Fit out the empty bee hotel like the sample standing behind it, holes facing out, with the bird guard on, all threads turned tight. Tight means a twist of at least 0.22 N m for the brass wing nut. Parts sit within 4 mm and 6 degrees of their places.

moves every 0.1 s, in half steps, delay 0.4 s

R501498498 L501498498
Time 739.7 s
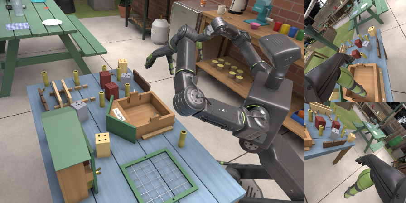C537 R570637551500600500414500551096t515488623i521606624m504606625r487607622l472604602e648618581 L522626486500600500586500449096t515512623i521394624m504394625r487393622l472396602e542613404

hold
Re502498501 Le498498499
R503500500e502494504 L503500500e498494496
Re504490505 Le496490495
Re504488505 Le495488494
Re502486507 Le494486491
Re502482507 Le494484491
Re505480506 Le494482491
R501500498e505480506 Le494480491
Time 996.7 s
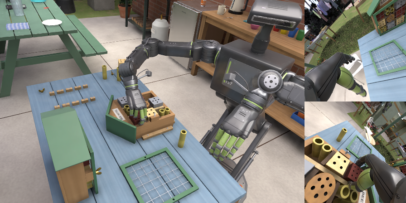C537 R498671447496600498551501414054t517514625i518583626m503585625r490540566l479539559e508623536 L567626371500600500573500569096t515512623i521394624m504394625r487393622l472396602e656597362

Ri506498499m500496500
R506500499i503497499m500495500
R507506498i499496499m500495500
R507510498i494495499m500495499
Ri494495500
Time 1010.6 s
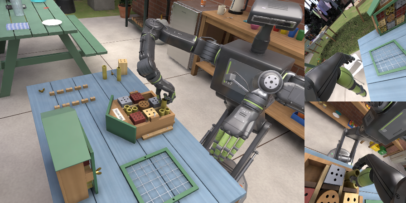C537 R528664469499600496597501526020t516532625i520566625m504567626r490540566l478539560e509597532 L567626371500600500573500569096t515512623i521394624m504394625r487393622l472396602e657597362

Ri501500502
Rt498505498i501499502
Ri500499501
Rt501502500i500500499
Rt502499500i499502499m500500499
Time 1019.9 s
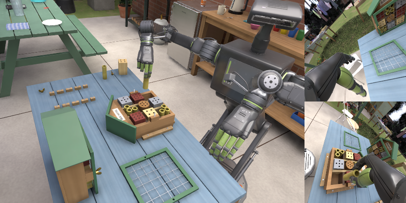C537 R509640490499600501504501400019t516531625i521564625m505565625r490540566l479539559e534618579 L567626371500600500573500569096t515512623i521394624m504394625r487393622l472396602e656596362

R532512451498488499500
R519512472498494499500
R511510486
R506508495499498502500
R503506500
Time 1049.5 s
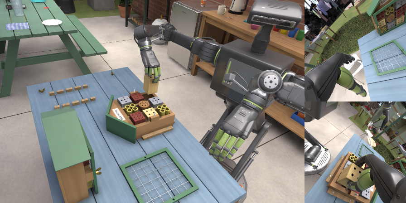C537 R513646495500600500549500413052t517514625i522580626m504580626r490540566l478539560e532615577 L567626371500600500573500569096t515512623i521394624m504394625r487393622l472396602e656597362

R504524501
R503512502
R503502500
hold
hold
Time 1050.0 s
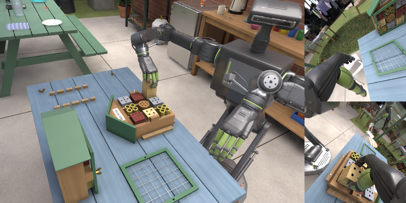C537 R511654494502600500551498414052t517514625i522580626m504580626r490540566l478539560e531615577 L567626371500600500573500569096t515512623i521394624m504394625r487393622l472396602e656597362

R503512500
R502530501
R502544501
R500548500
R500542500
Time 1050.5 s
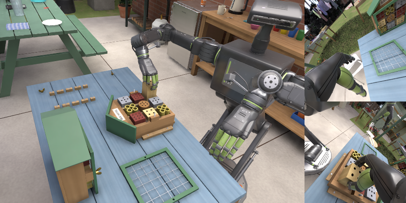C537 R511656494502600499551498414052t517514625i522580626m504580626r490540566l478539560e532615577 L567626371500600500573500569096t515512623i521394624m504394625r487393622l472396602e656597362

R503532500
R503516500
Ri499502499m500503500
Ri498504498m500505501
R503506500i498507498m500507501
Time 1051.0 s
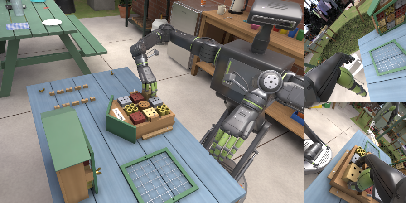C537 R511668494502600500551498414052t517514625i522580626m504580625r490540566l478539560e532616577 L567626371500600500573500569096t515512623i521394624m504394625r487393622l472396602e656597362

Rt500507500i499503499m500505501
Rt500501500i501499501m500501500
Rt500497500m500499500
Rt500495500i501499501m500501500
Ri500498500
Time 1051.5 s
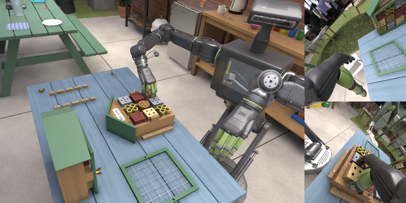C537 R511669495502600498551497414053t518516625i520585624m504583625r490540566l478539560e532616577 L567626371500600500573500569096t515512623i521394624m504394625r487393622l472396602e656597362

hold
Ri500499500
Rm500504501
R503500500m500505501
R504480501
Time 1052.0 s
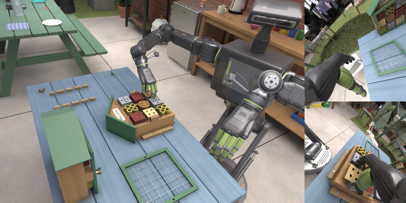C537 R511669494502600498551497414056t518511625i521583625m504580624r490540566l478539560e532616577 L567626371500600500573500569096t515512623i521394624m504394625r487393622l472396602e657597362

R506454499m500505501
R504442498m500501500
R503446500t499499500i501500500m501499500
R503466500t498499500i502501500m502498500
Ri502501500m502499500
hold
R502498501
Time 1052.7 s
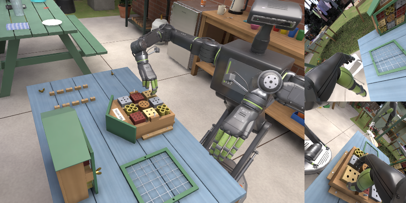C537 R511663494502600499551498414058t518511625i521583625m504585625r490540566l478539560e532615577 L567626371500600500573500569096t515512623i521394624m504394625r487393622l472396602e656597362

Ri501500500
Rt499500499
Rt499499499i500501500m500499500
Rt499494500i498507501m499490497
Rt500487501i495515501m499471481
Rt500482500i494518499m500464462
Rt500484498i494514497m501473457
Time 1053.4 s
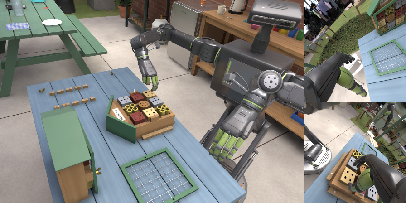C537 R511658494502600500551499414059t516510625i524584626m506584625r490540566l478539560e532615577 L567626371500600500573500569096t515512623i521394624m504394625r487393622l472396602e656597362

Rm501488472
hold
Rm500499494
hold
R504498495t500510501i499495501
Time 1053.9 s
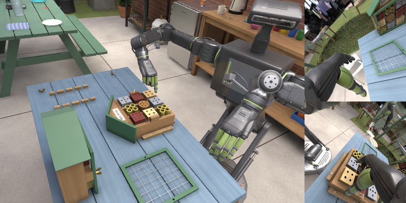C537 R511658494502600500551499414069t515491624i517604625m506545584r490540566l478539560e532615577 L567626371500600500573500569096t515512623i521394624m504394625r487393622l472396602e656597362

R506498472500504500500t500516500i499488501
R508498443500510500500t500516498i499488501
R511496413500518500500t500512492i500491499
R512496388502524501500t501513484i500491490
R515498378500526503500i501488484e444482425 Le500502500
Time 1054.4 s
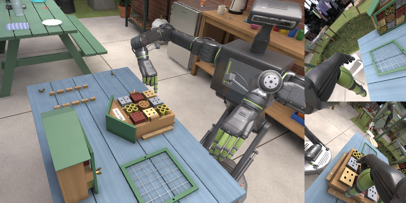C537 R511658493502600499551498414064t515493624i515601625m506544575r490540566l478539560e532615577 L567626371500600500573500569096t515512623i521394624m504394625r487393622l472396602e656597362

R514498375499526502500t501511490i501489484
R514496375499526502500t501511496i502490490
R516498376499526502500t501511499i501490497
R514498375499526502500t501509499i501489499
R514498375499528502500t499499499i500498499m500500499l500500499e470470384
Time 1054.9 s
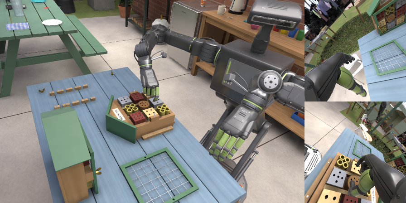C537 R513658467501600500534500406032t516515609i515580614m506544575r490540566l478539560e520613563 L567627371500600500573500569096t515512623i521394624m504394625r487393622l472396602e656597362

R513498377499528502500t500505497i501494497m500500497r500501498l500500498
R513496377499526502500t500499500i500497500m500499500r499500500l501500500
R514498375499526502500t500501501m500500501r500500501
R513498377499526502500t500499501i500500501r500500501
R513504377499526502500t501509497i502491496m500500498r500500498l500500498e520486372
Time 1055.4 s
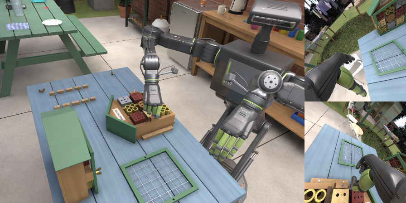C537 R516658437501600500513500401014t517527606i517568608m506544574r490540566l478539560e508606535 L567626371500600500573500569096t515512623i521394624m504394625r487393622l472396602e656597362

R511514380499526502500t500502500i500499500m500500501r499500500l500499500
R509538392499524502500t501504499i501495499m500500499r500500499l500500499
R508570410499522502500t500496502i499504503m500500501r500500501l500500501
R504592442499514502500i499503501
R500602470499508502500t500497501r500500501e518552456
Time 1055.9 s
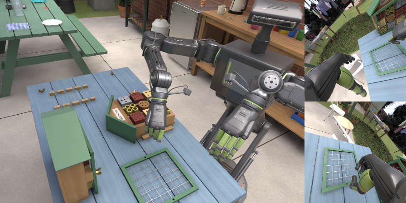C537 R520659400500600500487500401006t517531605i518562606m506543573r490540565l479539559e509602502 L567626371500600500573500569096t515512623i521394624m504394625r487393622l472396602e656597362

R497586490
R497560500
R498534503
R498518503
R500506503
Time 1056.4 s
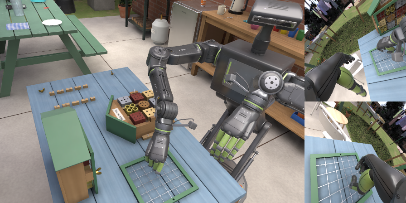C537 R521680382500600500474500403010t518529606i517565608m506543574r490540566l479539559e516611480 L567627370500600500573500569096t515512623i521394624m504394625r487393622l472396602e657597362

R500502503
R500500503
hold
hold
hold
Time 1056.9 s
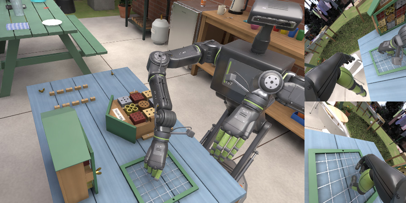C537 R521687382500600500474500403010t518529606i517565608m506543574r490540566l479539559e517616478 L567626370500600500573500569096t515512623i521394624m504394625r487393622l472396602e657596362

hold
hold
R499498504
R498498506
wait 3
R500500503
R500504503
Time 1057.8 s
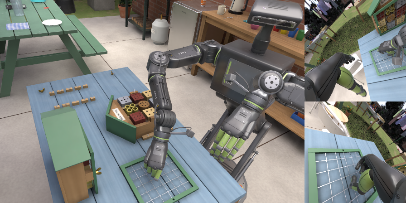C537 R521687382500600500474500403010t518529606i517565608m506543574r490540566l479539559e517617479 L567627370500600500573500569096t515512623i521394624m504394625r487393622l472396602e657597362

R502506504
R503508502
R502508504
R502508504
R502506504
R502506504501500498500
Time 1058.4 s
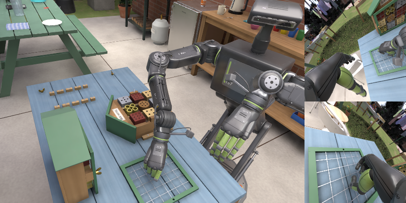C537 R521689383500600500474500404010t518529606i517565608m506543574r490540566l479539559e517617479 L567626370500600500573500569096t515512623i521394624m504394625r487393622l472396602e657597362

R502508504
R503510502
R502510501
R500508503
R500508503
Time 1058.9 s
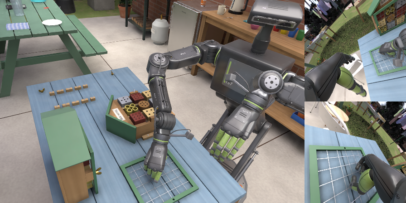C537 R521691383500600501474501404010t518529606i517565608m506543574r490540566l479539559e517619479 L567626370500600500573500569096t515512623i521394624m504394625r487393622l472396602e657597362

R500510503
R500510503
R500510503
R500508503e502502497
R500498503e501502498
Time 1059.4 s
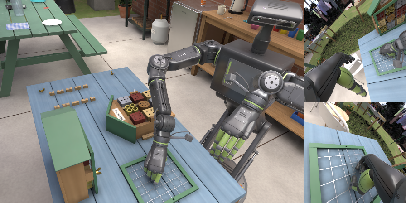C537 R521694383500600500474501404010t518529606i517565608m506543574r490540566l479539559e517620478 L567626370500600500573500569096t515512623i521394624m504394625r487393622l472396602e657597362

hold
hold
hold
hold
Rt499500500
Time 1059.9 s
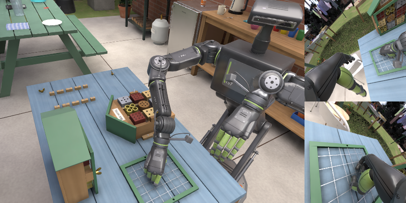C537 R521696383500600501474501404010t518529606i517565608m506543574r490540566l479539559e518621478 L567626370500600500573500569096t515512623i521394624m504394625r487393622l472396602e657597362

Rt499503500i500497500
Rt500505500i501495500
hold
Rt500503500i500495500
Ri500495500
Rt500501500i500495500
Rt500497500i501495500
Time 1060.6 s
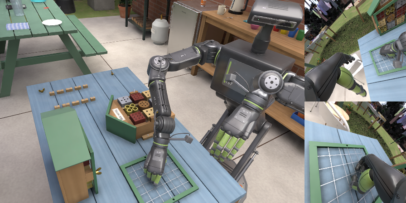C537 R521696383500600501474501404006t518532606i518562608m506543574r490540566l479539559e518622478 L567627370500600500573500569096t515512623i521394624m504394625r487393622l472396602e657596362

Rt500499499i500499499
Rt500502498i500498498m500500499r500500499l500500499
Rt501505498i501497497m500500497r500500497l501500497
Rt501506498i501495498
Rt500503499i500497499m500500497r500500497
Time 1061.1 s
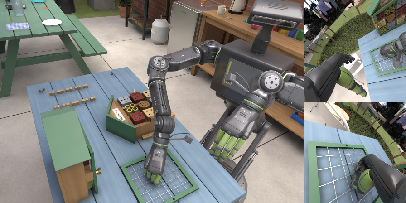C537 R521696383500600501474501404001t518533606i519556608m506543574r490540566l479539559e517622478 L567626370500600500573500569096t515512623i521394624m504394625r487393622l472396602e657596362

R500500503t500501500i500498500m500500497r500500497l501500498
Rt499502500m500500497l500500498
R500502503i500498500m500500497r500501498l500501498
Rm500501498
R500504503
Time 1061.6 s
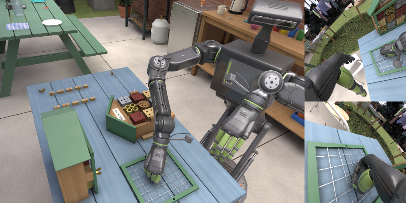C537 R521696383500600500474501404000t518537605i519554606m506543570r490540563l479539557e517622478 L567626370500600500573500569096t515512623i521394624m504394625r487393622l472396602e657596362

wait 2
R500500503
R500496503
R500488503
R500476503
R502454501t500503499i501497499r500501499
R502434504
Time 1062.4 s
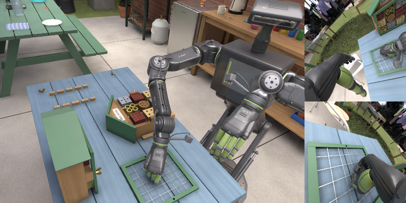C537 R521696383500600500474500404000t518537605i519554607m506544567r490541560l479540554e517622478 L567626370500600500573500569096t515512623i521394624m504394625r487393622l472396602e657597362

R501404506
R500384510e494434515
R498376526
R491388551
R483416582500500500500
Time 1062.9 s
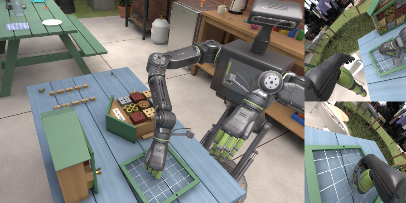C537 R521687383500600500474500404000t518537606i519553608m506544567r490541560l479540554e516617479 L567627370500600500573500569096t515512623i521394624m504394625r487393622l472396602e657596362

R477444606
R474470621e473484615
R473488625e481492621
R473498628e490502623
R475502626
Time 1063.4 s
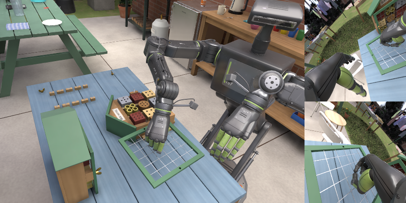C537 R519659393500600500473500404000t518537606i520553608m506544567r490542560l479540554e512602492 L567626370500600500573500569096t515512623i521394624m504394625r487393622l472396602e657597362

R476500625
R475500626
R475500626502502501500
R474500623
R478500609
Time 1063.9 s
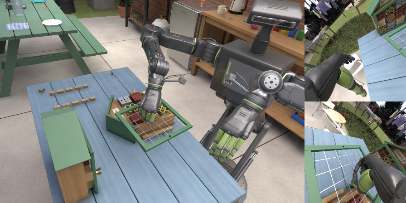C537 R513655423500600500473500404000t518537606i520553608m506544567r490542560l479540554e507601525 L567627371500600500573500569096t515512623i521394624m504394625r487393622l472396602e657597362

R484500588
R488498562
R491498538
R496498522
R498498516
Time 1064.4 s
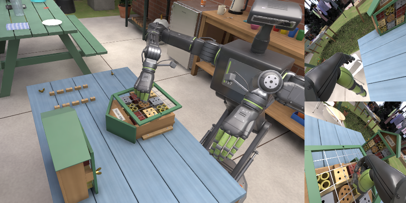C537 R506656458499600500472499404000t518537606i520553608m506544567r490542560l479540554e516609557 L567626371500600500573500569096t515512623i521394624m504394625r487393622l472396602e657597362

R502496511
R502496507
hold
R502498501
hold
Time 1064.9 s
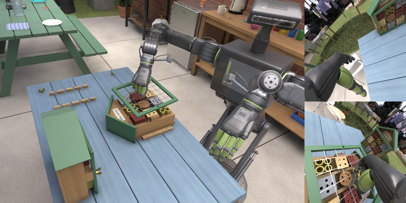C537 R503656468500600500473500404000t518537606i520553608m506544567r490542560l479540554e522612566 L567627371500600500573500569096t515512623i521394624m504394625r487393622l472396602e656597362

hold
hold
hold
hold
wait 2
R504496498
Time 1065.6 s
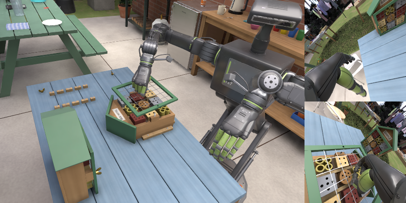C537 R503656469500600500473500404000t518537606i520553608m506544567r490542560l479540554e522612567 L567626371500600500573500569096t515512623i521394624m504394625r487393622l472396602e656597362

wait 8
R503504500497504500500
R503508502494508501500
R502512504493512500500
R500512503494512501500
R500516503496508502500
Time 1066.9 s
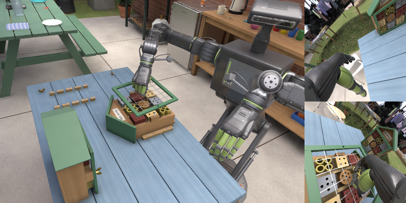C537 R503656469500600500472500404000t518537606i520553608m506544567r490542560l479540554e522612566 L567626371500600500573500569096t515512623i521394624m504394625r487393622l472396602e656597362

R502518501497504500500
R502516501
R503510500500502500500
R503504500
R503500500
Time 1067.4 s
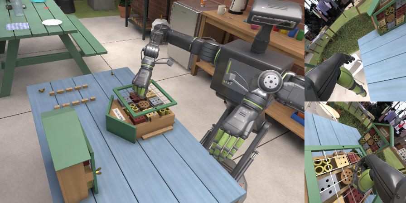C537 R503660469499600495464495407000t518537606i520553608m506544567r490542560l479540554e524613569 L567626371500600500573500569096t515512623i521394624m504394625r487393622l472396602e656597362

hold
hold
hold
hold
hold
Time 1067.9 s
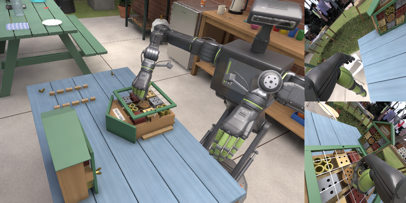C537 R503663469499600495463495407000t518537606i520553608m506544567r490542560l479540554e524614569 L567626371500600500573500569096t515512623i521394624m504394625r487393622l472396602e656597362

R503502500
R502508501
R502510501
R502510501
R503510500
R503512500
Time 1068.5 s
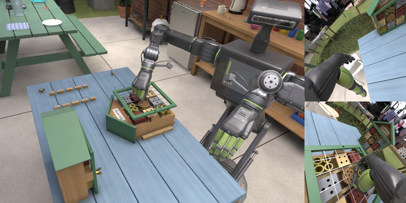C537 R503663469499600495463495407000t518537606i520553608m506544567r490542560l479540554e524614569 L567626371500600500573500569096t515512623i521394624m504394625r487393622l472396602e656597362

R503514500
R503514500
R503508500
hold
hold
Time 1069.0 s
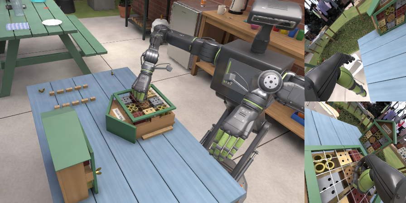C537 R503667469499600495463495407000t518537606i520553608m506544567r490542560l479540554e524614569 L567626371500600500573500569096t515512623i521394624m504394625r487393622l472396602e656597362

Rt500502499i500498499
Rt500500501i500499500
Rt500498500i500502500
Rt500495502i500505500
Rt500491499i499513500m500500502r500500502l500500501
Rt500490502i498512500m500499504l500499502
Rt500495500i498507500m500500505r500500503l500499504
Rm500500505l500499504
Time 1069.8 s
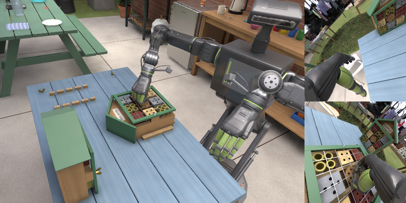C537 R503669469499600495463495407000t517537606i520553608m506544567r490542560l479540554e524615569 L567626371500600500573500569096t515512623i521394624m504394625r487393622l472396602e656597362

Rr500500502l500500502
Rm500500502r500500502l500500502
Rm500500501
Rr500500502
R502480501r500499501
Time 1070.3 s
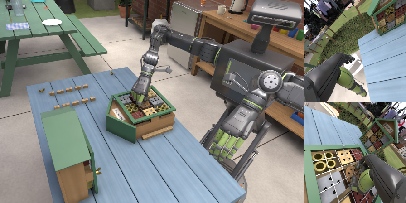C537 R503669469499600495463495407012t517528607i518566607m506544572r490541563l478539558e524615569 L567626371500600500573500569096t515512623i521394624m504394625r487393622l472396602e656597362

R502450501
R504432501r500499501
R504428501
R503446500
R503474500
hold
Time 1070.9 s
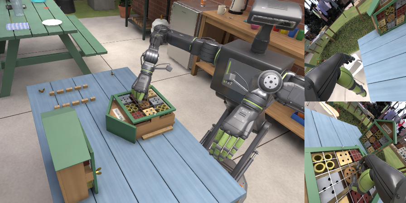C537 R503665470499600495463495407012t518528606i517566608m506544574r490541565l478539560e524614569 L567626371500600500573500569096t515512623i521394624m504394625r487393622l472396602e656597362

hold
hold
Rt500500501i500501502
Rt500494509i498509511
Rt501479517i497524517
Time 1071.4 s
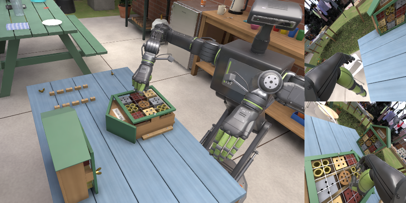C537 R503654470499600495463495407012t518528606i517566608m506544574r490540566l478539560e524613569 L567626371500600500573500569096t515512623i521394624m504394625r487393622l472396602e656597362

Rt501470516i498532513
Rt500470508i500526505
Rt498479501
Rt497490499i501508499
Rt497494499
hold
R499496504t499509501i499490502
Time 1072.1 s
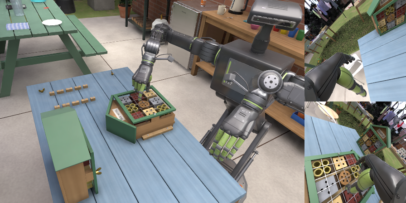C537 R503654470499600495463495407050t518504624i514594625m506544574r490540566l478539560e524613569 L567626371500600500573500569096t515512623i521394624m504394625r487393622l472396602e656597362

R489496524500504500500t500513501i500488502
R476498552500510500500t500514501i500488501
R462498584500516500500i500489500
R452498607500522500500i500489500e560532556 Le500498500
R447498616501524498500t500503499i500488500
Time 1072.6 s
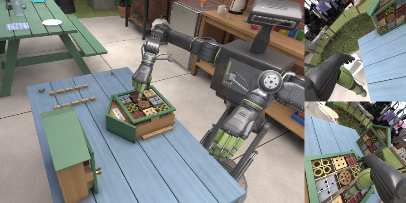C537 R503654470499600495463495407070t515489623i515604624m506544574r490540566l478539560e524613569 L567626371500600500573500569096t515512623i521394624m504394625r487393622l472396602e656597362

R446498615503522500500t500501498i500489500
R446498615503522500500t500508499i500488500
R444496613503522500500t500510500i500488500e545524527
R445496612503524500500t500511500i500489500e535524517
R447498613503524500500t500511500i500494500
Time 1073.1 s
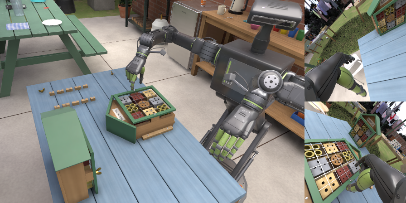C537 R492654492499600495449495414044t515504625i515584626m506544574r490540566l478539560e538620582 L567626371500600500573500569096t515512623i521394624m504394625r487393622l472396602e656596362

R447498613503522500500t500510500i500496500
R446498615503522500500t500510500
R445496612502524501500t500501499i500496499
R447498613503524500500t500505499i500492498m500500498r500500498l501500498e500504500
R444498613503524500500t500501500i500499500m500500501r499500500l501500500e489504494
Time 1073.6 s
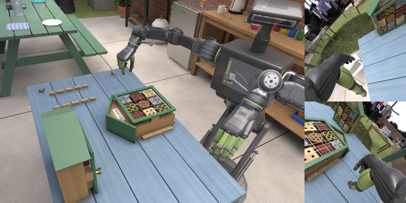C537 R477654523499600497432497427024t515517625i515567626m506544574r490540566l478539560e549625588 L567626371500600500573500569096t515512623i521394624m504394625r487393622l472396602e657596362

R445504612503522500500t500507499i500497499m500500499r500500499l500500499
R449526604502522501500t501509498i501495498m500500497r500500497l500500498
R453552592502520501500t500502500i500504500m500500501r500500501l500500501
R465582569503514500500
R479598541502508501500i499507502m500500502r500500502
